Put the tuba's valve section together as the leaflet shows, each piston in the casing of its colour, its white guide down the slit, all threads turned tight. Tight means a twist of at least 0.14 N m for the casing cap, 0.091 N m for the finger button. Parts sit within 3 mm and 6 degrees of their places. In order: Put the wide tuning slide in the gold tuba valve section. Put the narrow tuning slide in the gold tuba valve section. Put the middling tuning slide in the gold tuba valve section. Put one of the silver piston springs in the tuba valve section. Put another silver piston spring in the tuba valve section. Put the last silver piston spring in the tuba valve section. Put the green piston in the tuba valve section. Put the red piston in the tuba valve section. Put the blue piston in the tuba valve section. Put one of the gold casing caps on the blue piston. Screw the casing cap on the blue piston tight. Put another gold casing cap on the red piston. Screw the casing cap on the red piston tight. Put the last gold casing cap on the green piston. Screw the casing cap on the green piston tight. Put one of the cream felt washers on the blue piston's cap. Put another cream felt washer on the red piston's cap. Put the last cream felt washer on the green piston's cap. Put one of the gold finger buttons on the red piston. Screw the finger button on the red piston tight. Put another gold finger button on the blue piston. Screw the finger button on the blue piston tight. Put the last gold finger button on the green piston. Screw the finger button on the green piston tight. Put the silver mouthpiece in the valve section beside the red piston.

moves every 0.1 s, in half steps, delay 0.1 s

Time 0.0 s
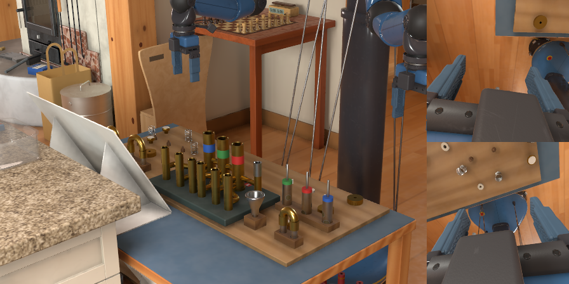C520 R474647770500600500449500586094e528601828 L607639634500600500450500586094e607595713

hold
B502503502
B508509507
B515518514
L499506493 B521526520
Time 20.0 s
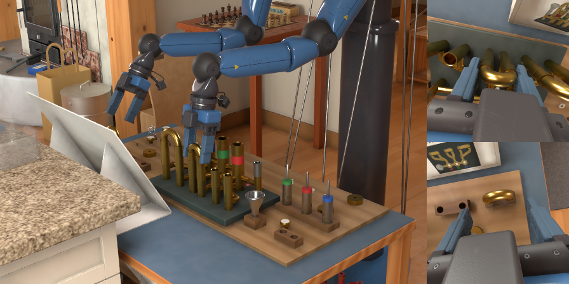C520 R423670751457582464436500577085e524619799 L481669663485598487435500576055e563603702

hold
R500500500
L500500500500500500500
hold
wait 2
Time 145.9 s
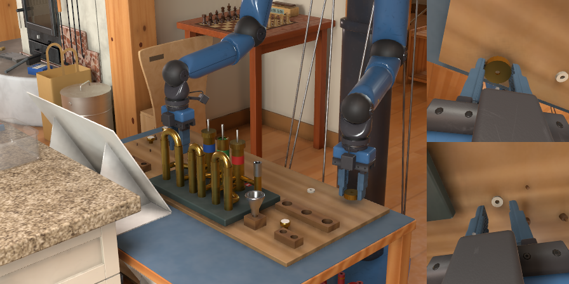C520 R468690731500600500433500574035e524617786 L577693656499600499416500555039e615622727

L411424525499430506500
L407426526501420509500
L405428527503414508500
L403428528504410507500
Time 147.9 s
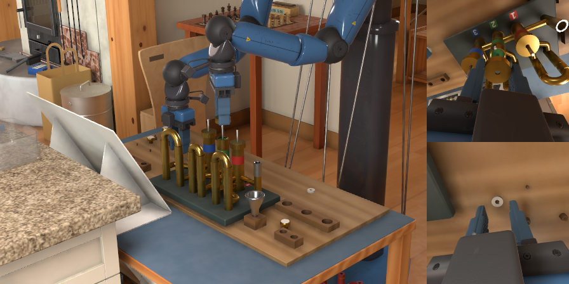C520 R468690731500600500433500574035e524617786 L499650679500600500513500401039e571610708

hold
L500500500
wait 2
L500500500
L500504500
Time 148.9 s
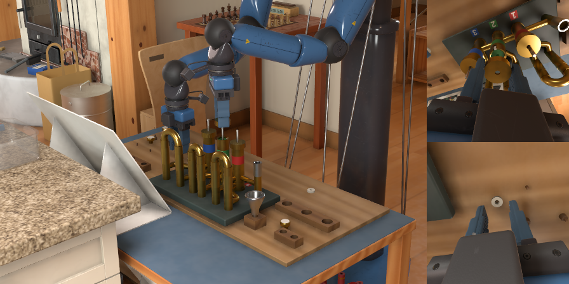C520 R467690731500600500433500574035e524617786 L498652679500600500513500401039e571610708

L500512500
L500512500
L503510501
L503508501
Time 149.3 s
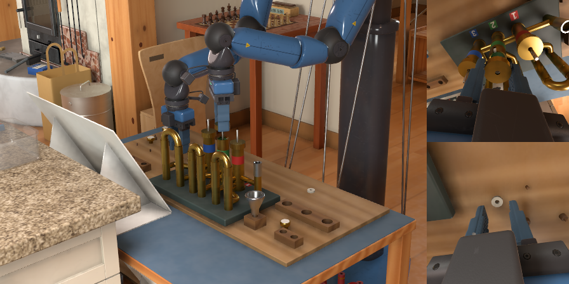C520 R467690731500600500433500574035e524617786 L498654679500600500513500401039e571610708

L500510500
L500510500
L500510500
L500510500
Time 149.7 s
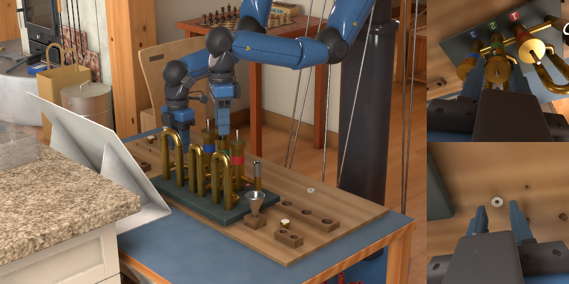C520 R468690731500600500433500574035e524617786 L498657679500600500513500401039e572610708

L500510500
L501510502
L501510502
L500510500
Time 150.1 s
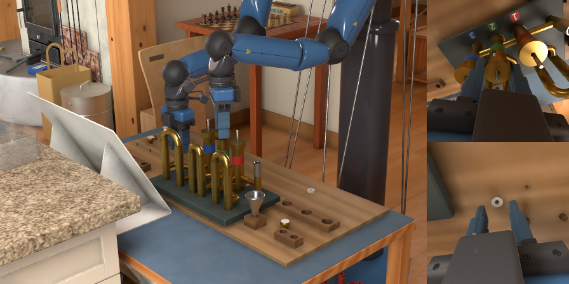C520 R467691731500600500433500574035e524617786 L498659679500600500513500401039e572610708

L500510500
L500510500
L500510500
L500510500
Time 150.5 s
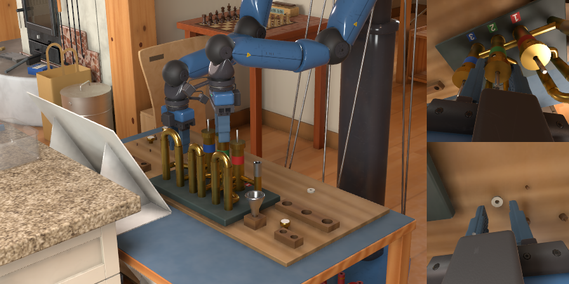C520 R467690731500600500433500574035e524617786 L498662679500600500513500401039e572610708

hold
L500500500
hold
hold
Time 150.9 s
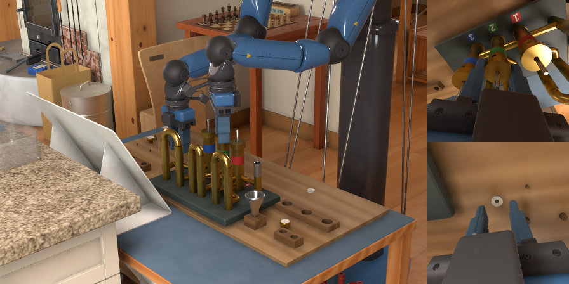C520 R468690731500600500433500574035e524617786 L498662679500600500513500401039e572610708

hold
hold
hold
L500500500500546500500
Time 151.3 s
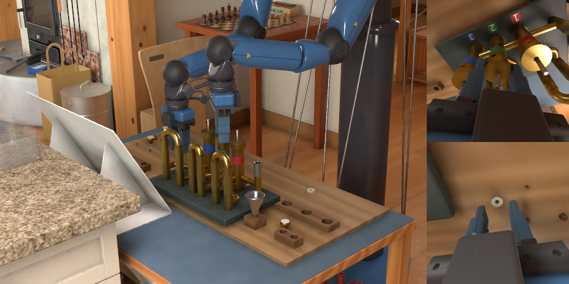C520 R468690731500600500433500574035e524617786 L498662679500600500513500401039e572610708

L500500500500592500500
L500500500500606500500
L500500500500606500500
L500500500498608501500
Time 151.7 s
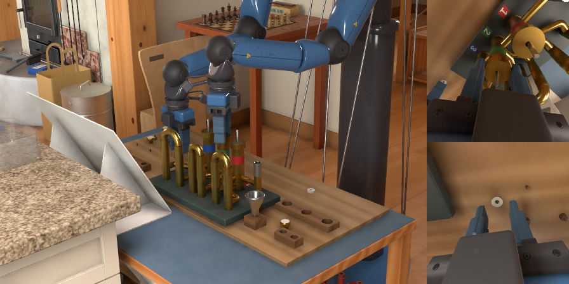C520 R468690731500600500433500574035e524617786 L498662679500600500459500409039e572610708

L500500500498608501500
L500500500500608500500
L500500500500608500500
L500500500498608501500
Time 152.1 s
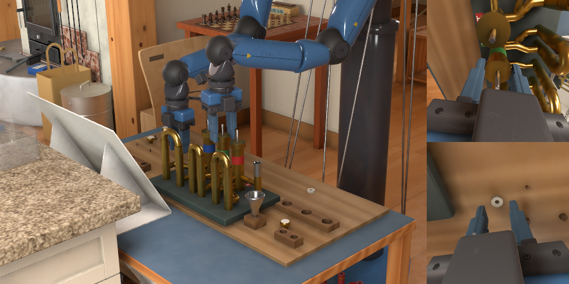C520 R468690731500600500433500574035e524617786 L498662679500600500405500468039e573610708

L502500499498608501500
L500500500500608500500
L500500500500606500500
L500500500500608500500
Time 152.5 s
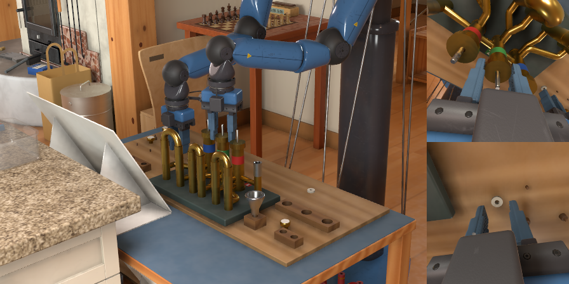C520 R467690731500600500433500574035e524617786 L499662679500600500413500549039e573611708

L499500498500608500500
L499500498500608500500
L499500498500608500500
L499500498500608500500
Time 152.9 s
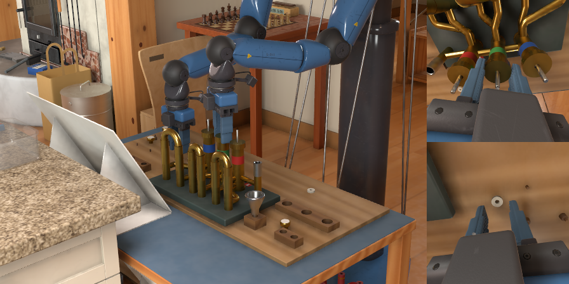C520 R468690731500600500433500574035e524617786 L499662679500600500477500597039e573611708

L500500500498608501500
L500500500498606501500
L500500500500608500500
L500500500498608501500
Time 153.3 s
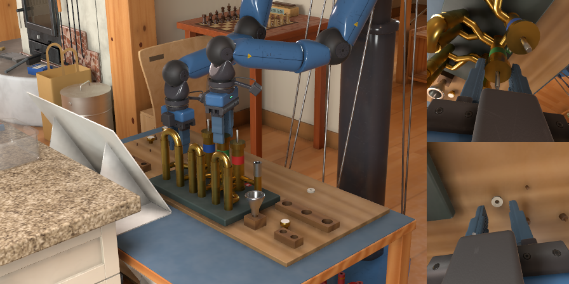C520 R467690731500600500433500574035e524617786 L499662679500600500556500583039e573611708

L500500500498608501500
L500500500498608501500
L500500500498608501500
L500500500498608501500
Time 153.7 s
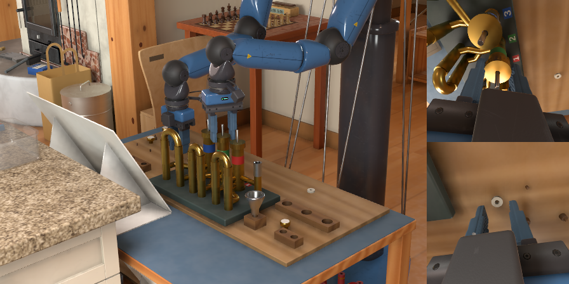C520 R467690731500600500433500574035e524617786 L498662679500600500599500515039e573611708

L500500500498608501500
L500500500500608500500
L500500500500600500510
L500500500500560500504
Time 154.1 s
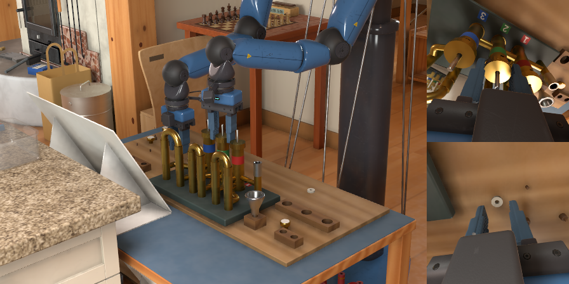C520 R467690731500600500433500574035e524617786 L498662679500600500578500437039e573610708

L500500500500520500500
hold
hold
hold
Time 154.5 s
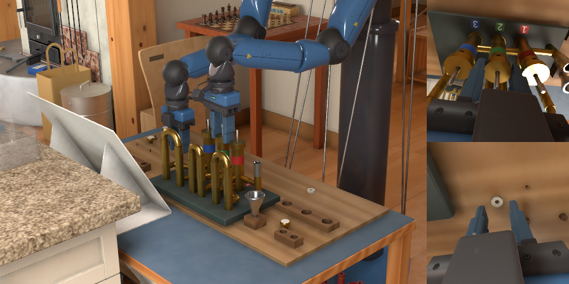C520 R468690731500600500433500574035e524617786 L498662679500600500558500418039e573610708

hold
hold
L500500500500492500500
L500500500500456500500
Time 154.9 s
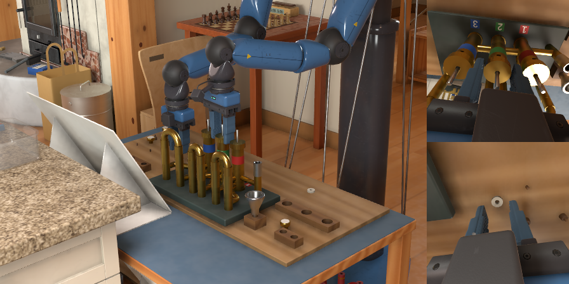C520 R467690731500600500433500574035e524617786 L498663679500600500558500419043e573610708

L501498502500416500500
L501498502500398500500
L500500500500394500500
L500500500500392500500
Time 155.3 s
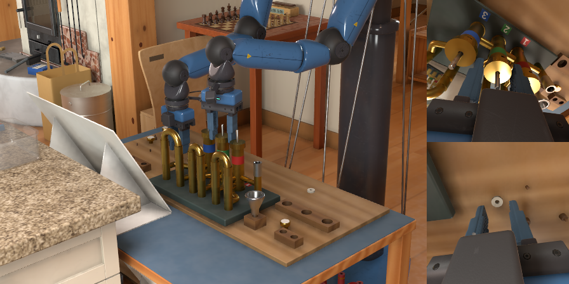C520 R467690731500600500433500574035e524617786 L498662679500600500592500460043e573611708

L500500500500392500500
L500500500500394500500
L500498500500394500500
L500498500501394502500
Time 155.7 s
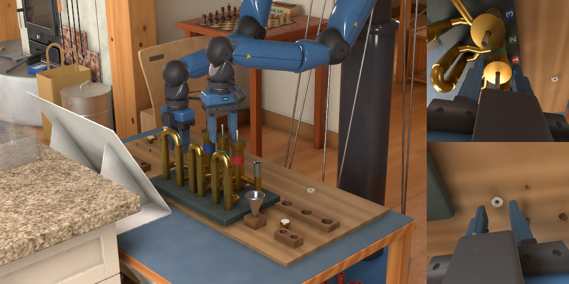C520 R467690731500600500433500574035e524617786 L498663679500600500592500540043e573610708

L500500500501394502500
L503500501502394499500
L501498502502394499500
L500500500500394500500
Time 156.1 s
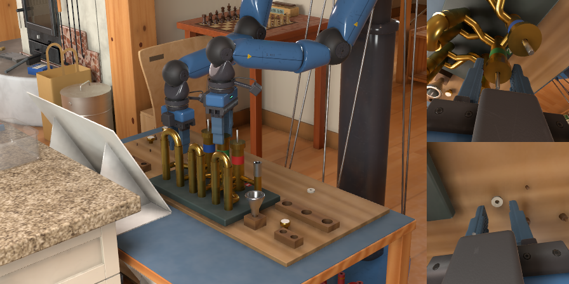C520 R468690731500600500433500574035e524617786 L498663679500600500534500594043e573611708

L500500500500394500500
L500500500500394500500
L500498500500394500500
L500498500500394500500
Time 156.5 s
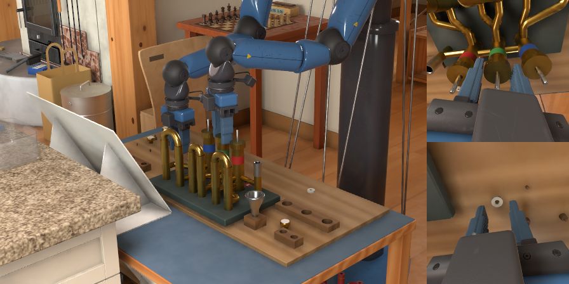C520 R467690731500600500433500574035e524617786 L498663679500600500454500589043e573611708

L500500500501394502500
L500500500501394502500
L502500499500394500500
L500498500500394500500
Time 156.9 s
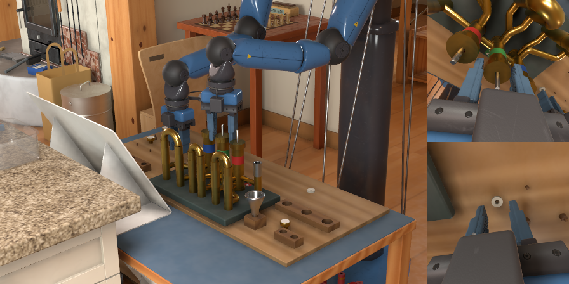C520 R467690731500600500433500574035e524617786 L498663679500600500404500528043e573611708

L501500502500400500460
L501500502501438502460
L500500500501480502460
hold
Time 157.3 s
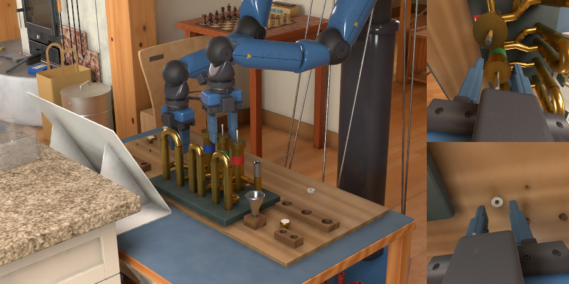C520 R467690731500600500433500574035e524617786 L498663679500600500408500462043e573611708

L500498500500500500490
L500498500500500500490
L500498500500508500490
L500498500500546500500
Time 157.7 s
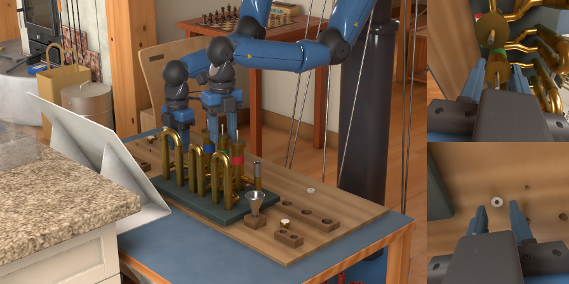C520 R467691731500600500433500574035e524617786 L498663679499600500408499461039e573611708

L500498500500586500500
L500498500500602500500
L500498500499606498500
L500498500499606498500
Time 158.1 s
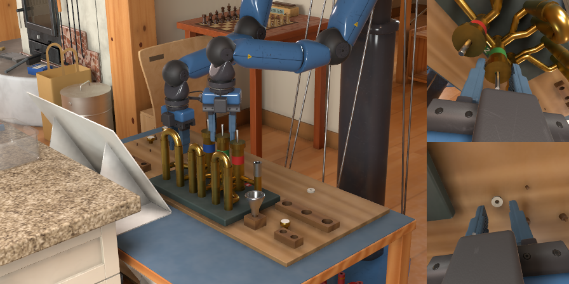C520 R468690731500600500433500574035e524617786 L498663679500600500403500524039e573611708

L500498500500606500500
L500498500498608501500
L500498500498606501500
L500498500500606500500
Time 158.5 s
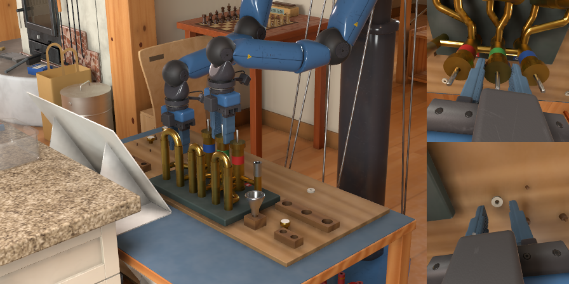C520 R467691731500600500433500574035e524617786 L498663679500600500451500587039e573611708

L500498500498606501500
L500498500498606501500
L500498500497606499500
L500498500497606499500
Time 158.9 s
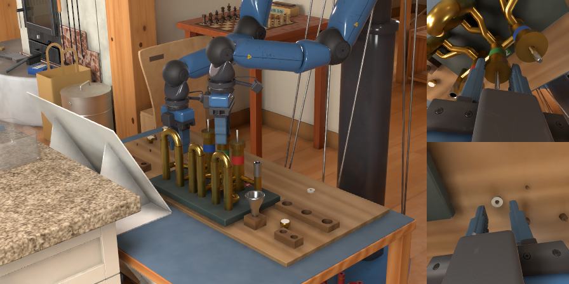C520 R467690731500600500433500574035e524617786 L498663679500600501530500595039e573611708

L500498500498608501500
L500498500498608501500
L500498500498606501500
L500498500498606501500
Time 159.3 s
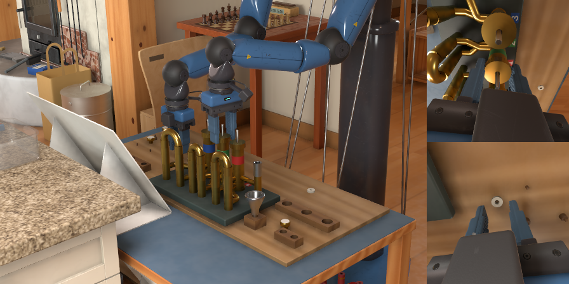C520 R467691731500600500433500574035e524617786 L498663679500600501590499543039e573610708

L500498500498606501500
L500498500498606501500
L500498500499606503500
L500498500499608503500
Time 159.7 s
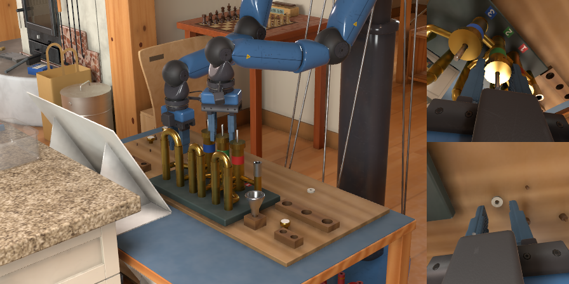C520 R467691731500600500433500574035e524617786 L498663679501600500593499464039e572610708

L500498500499600503500
L500498500499560503500
L500498500501520502500
hold
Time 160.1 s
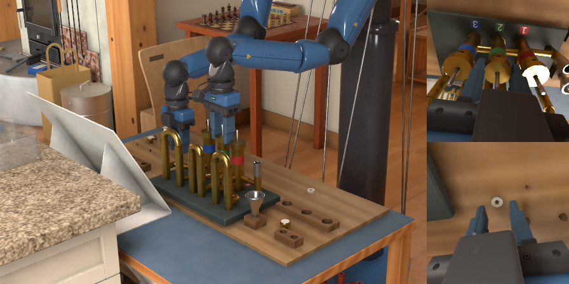C520 R467691731500600500433500574035e524617786 L498663679500600500558500419039e573611708

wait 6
L502496499501500502510
L502496499501500502505
hold
hold
hold
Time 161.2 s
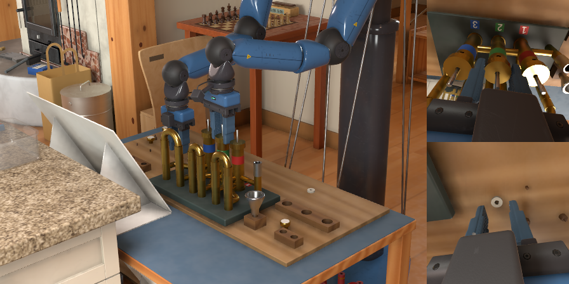C520 R467691731500600500433500574035e524617786 L498663679500600500558500418039e573611708

hold
L501502502500476500500
L498502501500432500500
L498500501500404500500
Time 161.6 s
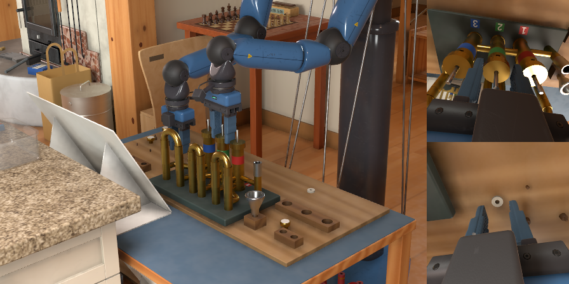C520 R468690731500600500433500574035e524617786 L499662679500600500564500423044e573611708

L500498500500396500500
L503498501500394500500
L503500501500394500500
L500500500500394500500
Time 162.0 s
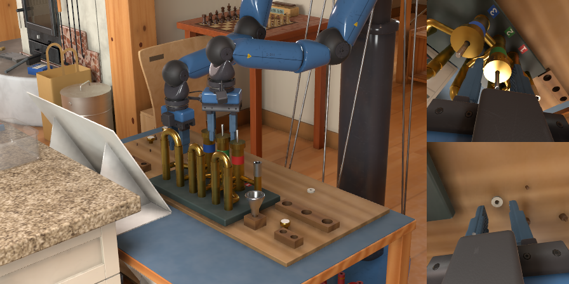C520 R467691731500600500433500574035e524617786 L499662679500600500599500490044e573611708

L498500501503394501500
L500500500501392502500
L500500500500394500500
L500498500502394499500
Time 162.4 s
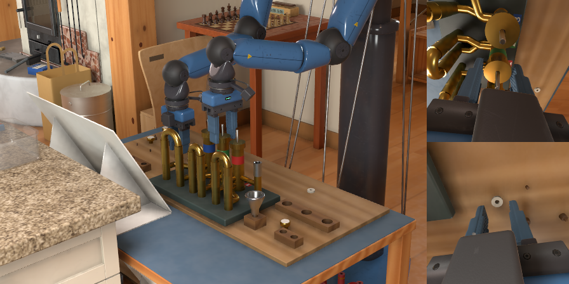C520 R467691731500600500433500574035e524617786 L499663679499600500575500566044e573611708

L500498500502394499500
L500500500500394500500
L501500502500394500500
L501498502500394500500
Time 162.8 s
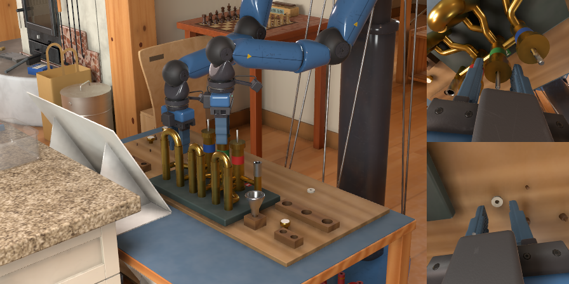C520 R468690731500600500433500574035e524617786 L498663679500600500504500600044e573611708

L500498500500394500500
L500500500500394500500
L500500500501394502500
L500500500501394502500
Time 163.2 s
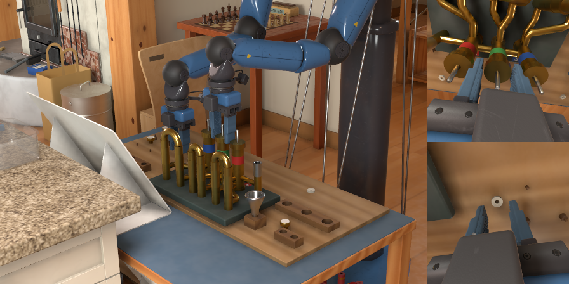C520 R468690731500600500433500574035e524617786 L499663679500600500430500571044e573611708

L502500499502394499500
L500498500502392499500
L500498500500392500500
L501500502500418500460
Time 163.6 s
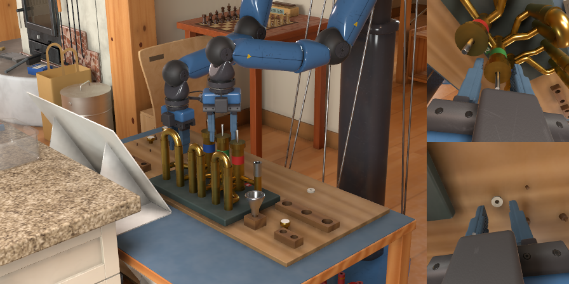C520 R468690731500600500433500574035e524617786 L499662679500600500400500497044e573610708

L501500502500462500460
L500500500500492500460
hold
L500498500500500500460
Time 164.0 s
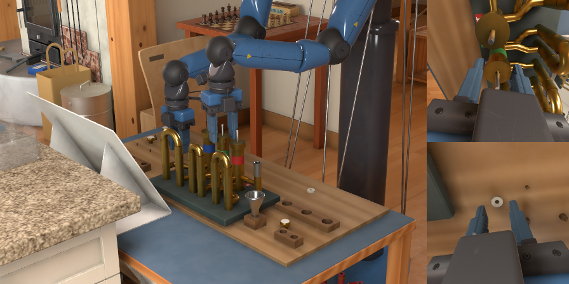C520 R468690731500600500433500574035e524617786 L499663679500600500408500461042e573610708

hold
L500498500500524500500
L500498500498568501500
L500498500498598501500
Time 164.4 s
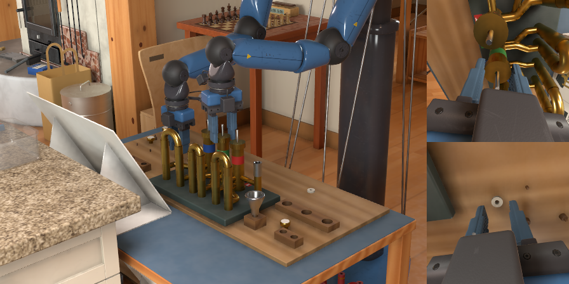C520 R467691731500600500433500574035e524617786 L498663679500600500405500467039e573610708

L500498500500606500500
L500498500500606500500
L500498500500606500500
L502498499500606500500
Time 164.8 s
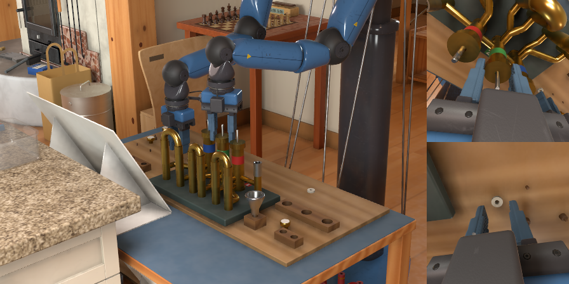C520 R467690731500600500433500574035e524617786 L498663679500600500410500543039e573611708

L502498499500606500500
L502498499500606500500
L502498499500606500500
L502498499500606500500
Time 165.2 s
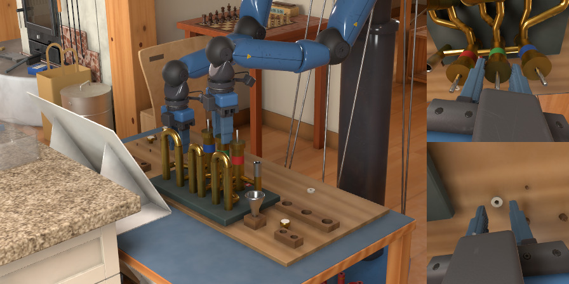C520 R467691731500600500433500574035e524617786 L498663679500600500470500595039e573611708

L502498499500606500500
L502498499498606501500
L502498499498608501500
L502498499500606500500
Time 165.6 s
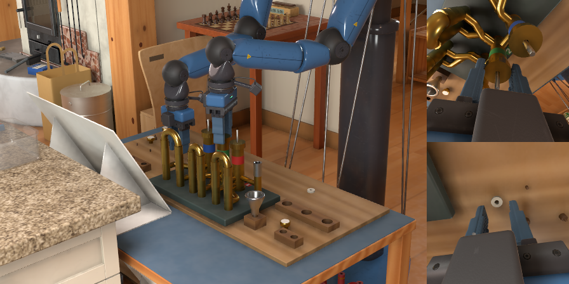C520 R467691731500600500433500574035e524617786 L498663679500600500549500587039e573611708

L502498499498606501500
L502498499498606501500
L502498499498606501500
L502498499498606501500
